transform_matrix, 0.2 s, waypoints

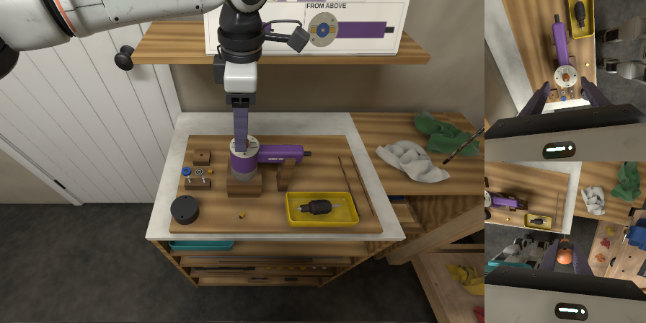R 403 -374 391, 0 0 -100, 0 -100 0, 33. L 491 2 227, 0 0 -100, -100 2 0, 80. Base. Head 0 52. Camera 145 0 562, 62 0 -79, 0 -100 0
right matrix: 1.000 -0.001 0.001 0.403 -0.001 -1.000 0.000 -0.374 0.001 0.000 -1.000 0.391; gripper: 0.033
left matrix: -0.017 -1.000 0.004 0.491 -1.000 0.017 0.003 0.002 -0.003 -0.004 -1.000 0.227; gripper: 0.080
base: 0.000 0.000 0.000
head: 0.002 0.908

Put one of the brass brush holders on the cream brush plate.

right matrix: 1.000 0.005 0.000 0.403 0.005 -1.000 -0.004 -0.373 0.000 0.004 -1.000 0.391; gripper: 0.000
left matrix: -0.007 -1.000 0.001 0.504 -1.000 0.007 0.004 0.038 -0.004 -0.001 -1.000 0.225; gripper: 0.040
head: 0.002 0.905
